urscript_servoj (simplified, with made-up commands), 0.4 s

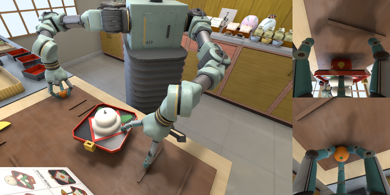R joints 101 123 -115 134 -136 100 -95, 146 -508 31, 0 0 -100, -22 -97 0, 35, tips 0 -25 147, 22 13 146, -23 13 147. L joints 77 -8 -78 49 -119 100 22, 525 -157 62, -20 -32 -93, 98 -7 -19, 142, tips 0 82 147, 71 -41 147, -71 -41 147. Torso joints 331. Base. Camera 825 -236 515, -75 20 -63, 22 97 5
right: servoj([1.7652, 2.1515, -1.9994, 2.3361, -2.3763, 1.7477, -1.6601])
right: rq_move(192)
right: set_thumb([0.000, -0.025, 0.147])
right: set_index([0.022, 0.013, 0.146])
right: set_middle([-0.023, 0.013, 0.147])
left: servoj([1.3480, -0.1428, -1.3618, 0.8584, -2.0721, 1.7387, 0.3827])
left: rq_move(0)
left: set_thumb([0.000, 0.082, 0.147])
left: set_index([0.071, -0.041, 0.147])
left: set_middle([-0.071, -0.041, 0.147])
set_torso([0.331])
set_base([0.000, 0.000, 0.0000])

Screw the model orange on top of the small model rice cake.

right: servoj([1.7415, 2.1040, -1.8764, 2.3793, -2.3316, 1.8427, -1.7044])
right: rq_move(218)
right: set_thumb([0.000, -0.015, 0.143])
right: set_index([0.011, 0.006, 0.141])
right: set_middle([-0.010, 0.006, 0.141])
left: servoj([1.3482, -0.1460, -1.3664, 0.8559, -2.0765, 1.7382, 0.3842])
left: set_middle([-0.066, -0.038, 0.148])
set_base([0.000, 0.000, -0.0004])
